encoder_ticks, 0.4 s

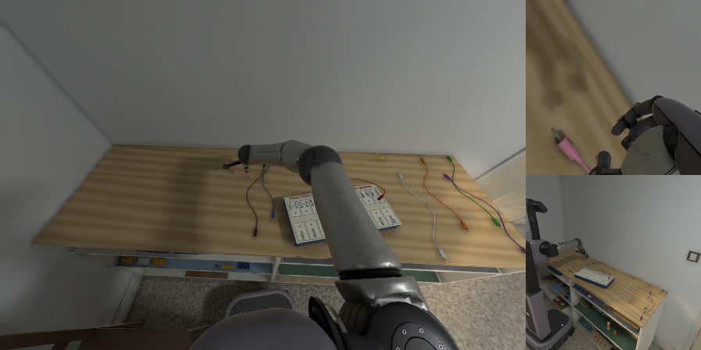R joints 96 5 44 59 79 35 -106, 655 -8 59, 0 0 -100, 100 -2 0, 13, tips 14 22 90, 14 57 91, 5 37 62, -8 34 55. Torso joints 786. Base. Head -8 52. Camera 126 -12 672, 61 -9 -79, -14 -99 0
3136,2109,2548,2718,2943,2449,843,13,14,22,90,14,57,91,5,37,62,-8,34,55,786,0,0,2048,1957,2641

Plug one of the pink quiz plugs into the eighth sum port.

3038,2055,2534,2606,2926,2428,864,13,14,21,90,14,58,91,5,37,62,-8,34,55,786,0,0,2048,1957,2641
